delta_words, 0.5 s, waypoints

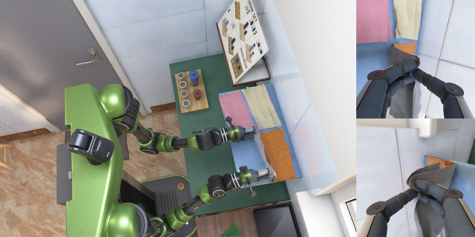R 215 1341 294, 85 47 24, -45 88 -12, 0, tips 0 -4 141, 12 6 144, -12 8 144. L 169 1352 483, 79 59 19, 57 -81 13, 0, tips 0 3 141, 12 -8 145, -12 -7 144. Base. Camera 1825, -12 91 39, 99 13 0

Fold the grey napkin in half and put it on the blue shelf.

R right 2 down 12 away 3t500515491i500486493m500485493 L left 8 down 25 near 2 tipaway 0t500486492i500515493m500515493 B500500500
